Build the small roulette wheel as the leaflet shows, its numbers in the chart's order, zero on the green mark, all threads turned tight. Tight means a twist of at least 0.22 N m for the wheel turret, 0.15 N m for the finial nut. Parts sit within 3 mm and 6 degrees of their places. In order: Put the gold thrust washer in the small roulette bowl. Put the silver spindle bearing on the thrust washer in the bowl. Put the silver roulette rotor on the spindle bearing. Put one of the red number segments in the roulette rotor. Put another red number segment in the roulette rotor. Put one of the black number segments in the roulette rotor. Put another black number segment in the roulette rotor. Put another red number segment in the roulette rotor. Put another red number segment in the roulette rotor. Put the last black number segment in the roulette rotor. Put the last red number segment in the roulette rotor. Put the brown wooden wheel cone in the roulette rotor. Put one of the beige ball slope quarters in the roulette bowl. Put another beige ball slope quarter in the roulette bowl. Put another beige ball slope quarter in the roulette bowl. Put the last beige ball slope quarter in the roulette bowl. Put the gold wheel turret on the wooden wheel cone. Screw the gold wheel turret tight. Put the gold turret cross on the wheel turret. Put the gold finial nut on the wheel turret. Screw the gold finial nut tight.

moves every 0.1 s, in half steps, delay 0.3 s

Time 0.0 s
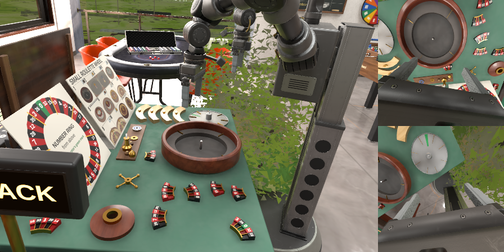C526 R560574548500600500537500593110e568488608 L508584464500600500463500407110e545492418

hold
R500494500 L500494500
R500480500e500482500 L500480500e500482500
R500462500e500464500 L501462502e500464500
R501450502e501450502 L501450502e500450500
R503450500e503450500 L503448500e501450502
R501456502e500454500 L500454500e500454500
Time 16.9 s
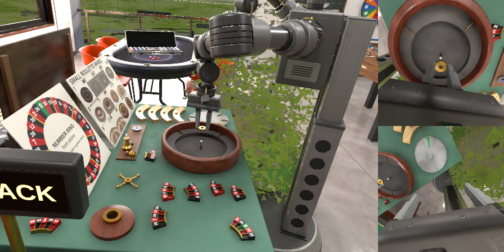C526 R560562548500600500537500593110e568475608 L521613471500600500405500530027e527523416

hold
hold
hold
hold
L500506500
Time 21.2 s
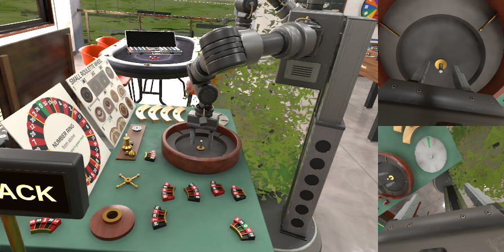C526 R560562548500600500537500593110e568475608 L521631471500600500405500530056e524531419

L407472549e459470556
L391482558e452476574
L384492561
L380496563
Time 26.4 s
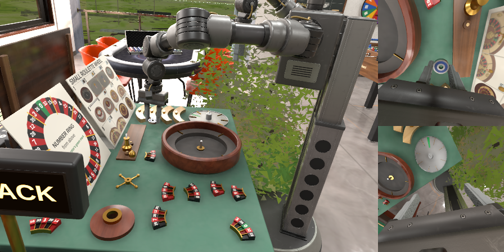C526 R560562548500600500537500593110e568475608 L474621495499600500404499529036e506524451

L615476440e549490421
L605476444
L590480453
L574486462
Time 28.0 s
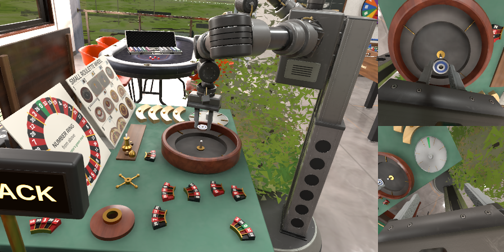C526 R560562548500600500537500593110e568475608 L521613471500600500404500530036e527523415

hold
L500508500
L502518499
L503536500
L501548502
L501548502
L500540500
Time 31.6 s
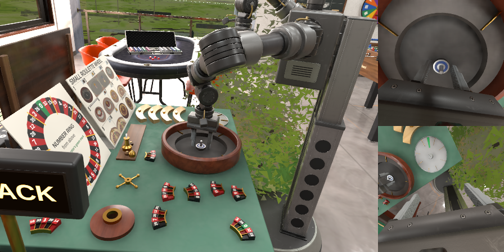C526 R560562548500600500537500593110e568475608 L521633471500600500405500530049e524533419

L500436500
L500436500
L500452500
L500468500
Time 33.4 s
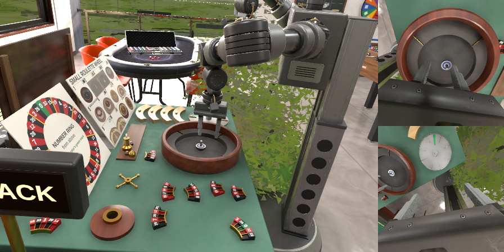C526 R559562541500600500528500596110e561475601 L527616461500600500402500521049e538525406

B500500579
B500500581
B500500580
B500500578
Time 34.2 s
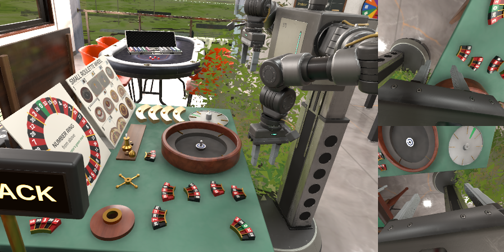C526 R563562506500600500485500599110e540475562 L569616420500600500403500477049e602525375

B500500541
L497500502 B500500529
B500500518
hold
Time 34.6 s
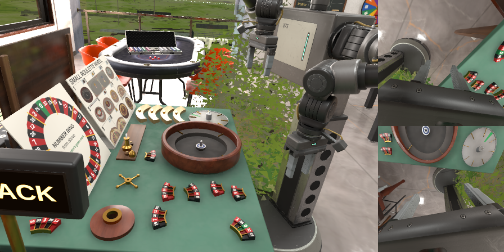C526 R569562493500600500467500594110e536475544 L590616410500600500409500460049e631525372

R498500504 L497498502
hold
hold
hold
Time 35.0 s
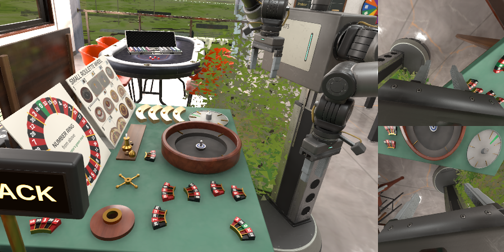C526 R572562489500600500462500592110e536475538 L598616407500600500411500454049e641525372

L502500499500502500500
Le498494501
hold
hold
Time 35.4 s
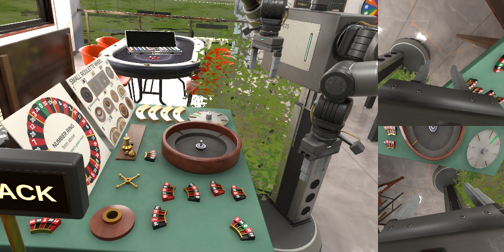C526 R571562489500600500462500592110e536475538 L597616407500600500411500454049e640525372

hold
hold
hold
hold
hold
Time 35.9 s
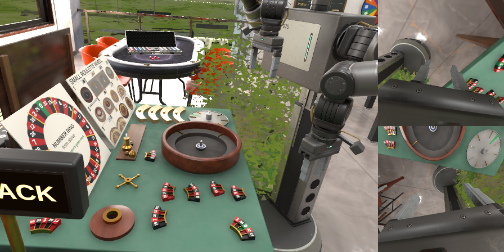C526 R571562489500600500462500592110e536475538 L597616407500600500411500455049e640524372

R497504507500502500460
R492512513500506500460
R485522523500510500460
R478532535500516500460
R469546549500522500463
R460558561500528500500
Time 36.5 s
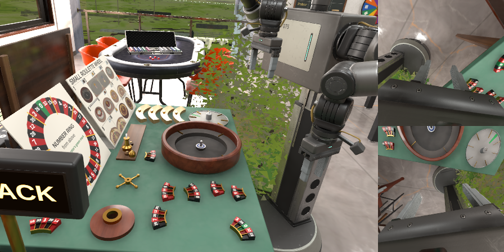C526 R570563491500600500464500593094e535476539 L597616407500600500411500455049e640524372

R452568574500534500500
R446576583500538500500
R444580587500540500500
R442582588500540500500
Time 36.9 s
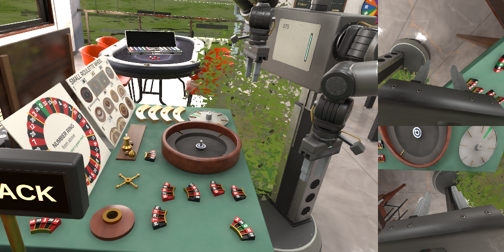C526 R564573501500600500479500598050e527481544 L597616407500600500411500455049e640524372

R444582587500542500500e447566570
R446582586501540502500e450564575
R444582587501540502500e456568583
R446580586500540500500
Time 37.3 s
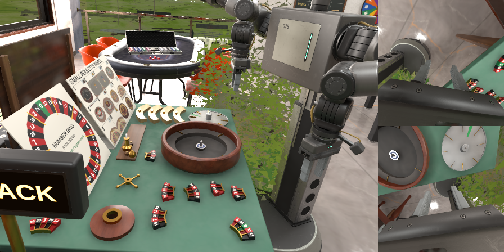C526 R553589518500600500507500600050e514494556 L597616407500600500411500455049e640524372

R448574579500538500500
R457564570501532502500
R465552557501526502500
R473542544501520502500
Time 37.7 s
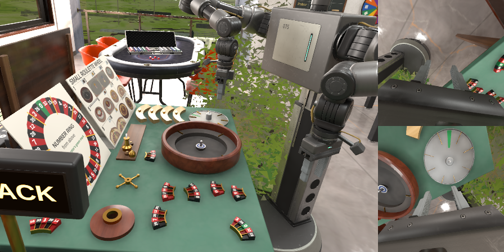C526 R543603532500600500531500595050e505508572 L597616407500600500411500455049e640524372

R481536528500514500500
R487530517500508500500
R493522507
R498516504
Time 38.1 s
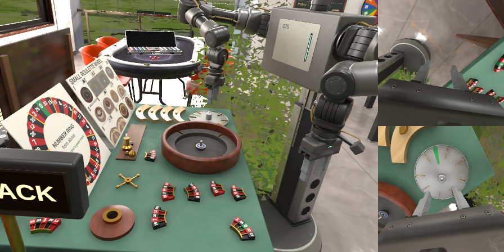C526 R536614544500600500549500587050e502519587 L597616407500600500411500455049e640524372

hold
hold
hold
R500506500
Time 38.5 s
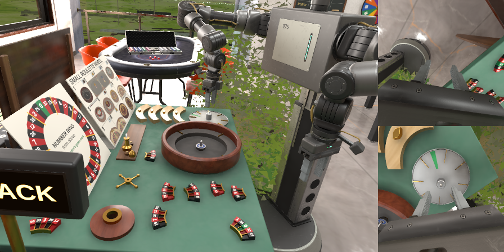C526 R534620547500600500552500586050e502524590 L597616407500600500411500455049e640524372

R500514500
R500530500
R500540500
R498550501e499536496
R500552503e502540496
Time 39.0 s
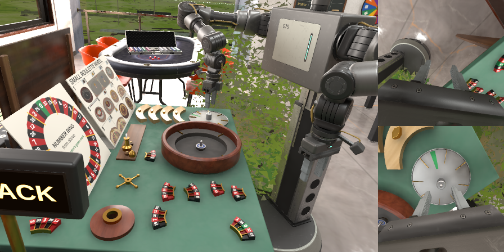C526 R534620547500600500552500586050e502525590 L597616407500600500411500455049e640524372

R500548500
R500538500
R500528500
R500518500
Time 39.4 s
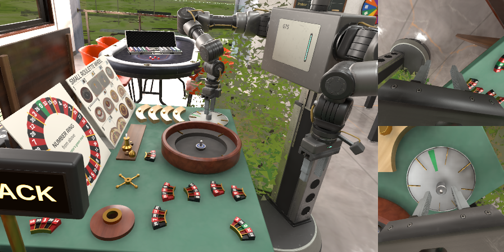C526 R534630547500600500552500586050e501533590 L597616407500600500411500455049e640524372

hold
hold
hold
R500500500500500500460
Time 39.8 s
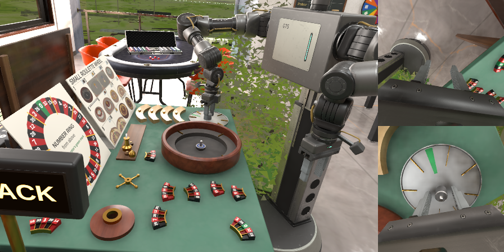C526 R534636547500600500552500586050e502538590 L597616407500600500411500455049e640524372

R500500500500500500460
R500500500500500500460
R501500502500500500461
hold
hold
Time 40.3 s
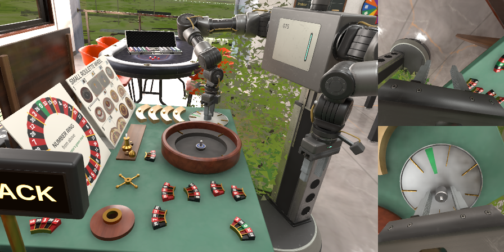C526 R534637547500600500552500586039e502539590 L597616407500600500411500455049e640524372

R500498500
R500494500
R500486500
R500474497
R501460494
R500444490
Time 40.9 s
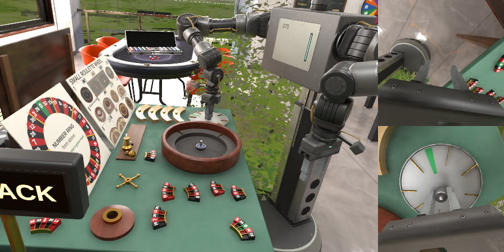C526 R534636547500600500552500586028e502538590 L597616407500600500411500455049e640524372

R498436484500496500500
R494432467500494500500
R492438451500490500500
R488448432500488500500e505450445
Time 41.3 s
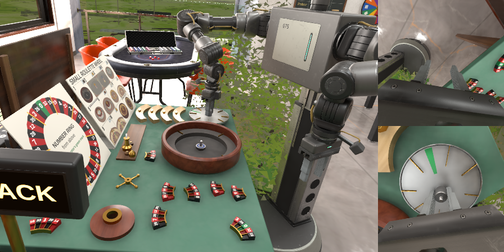C526 R534630546500600500552500586028e501533589 L597616407500600500411500455049e640524372

R486462419500484500500e509460430
R481476398498480501500e511476419
R480486386498478501500e515488408
R478492373498476501500e521496399
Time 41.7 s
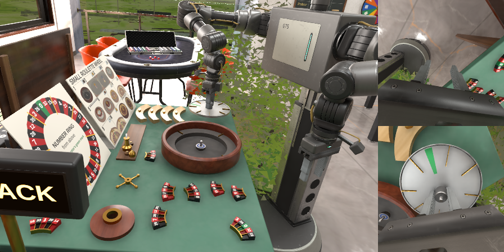C526 R532618538500600500546500589028e502523582 L597616407500600500411500455049e640524372

R478492366498474501500e529494393
R479492367498474501500
R479492375498476501500
R480492386498478501500
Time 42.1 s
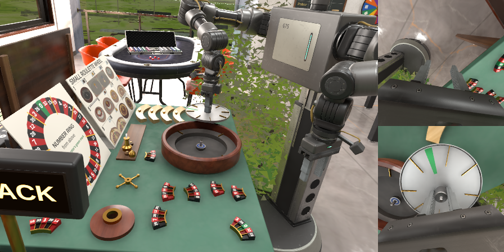C526 R529615519500600500535500594028e505519564 L597616407500600500411500455049e640524372

R482494400498480501500
R484494416498484501500
R486494429500486500500
R489494444500488500500
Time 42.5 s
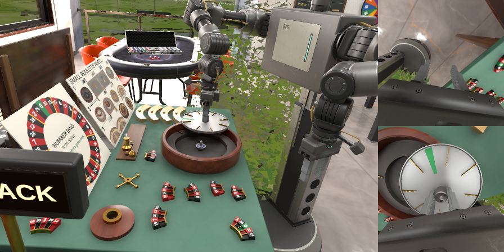C526 R524614491500600500516500599028e512519545 L597616407500600500411500455049e640524372

R493494456498490501500
R495496472
R497498482
R497504492500498500500
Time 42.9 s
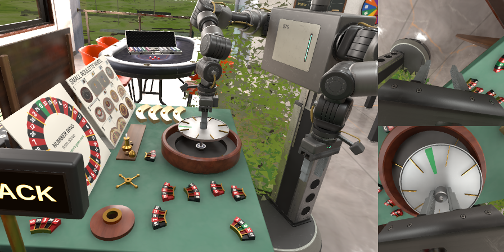C526 R522613476501600500506500600028e519519532 L597616407500600500411500455049e640524372

R500510497
R500512500
R501510502
R500504503
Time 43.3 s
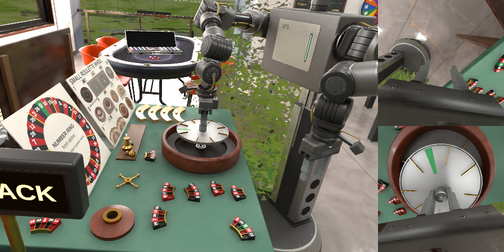C526 R521614471500600500503500600028e522520528 L597616407500600500411500455049e640524372

hold
hold
hold
R500506500
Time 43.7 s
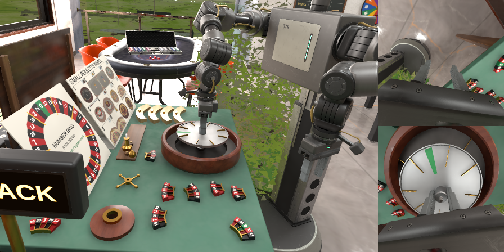C526 R521616471500600500502500600028e522522527 L597616407500600500411500455049e640524372

R498514501
R500526503
R498528501
R501524502
R501516502
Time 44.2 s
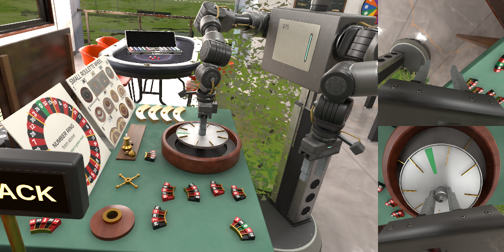C526 R521618471500600500502500600028e522523527 L597616407500600500411500455049e640524372

R501508502
R500506500
hold
R500500500501500502500
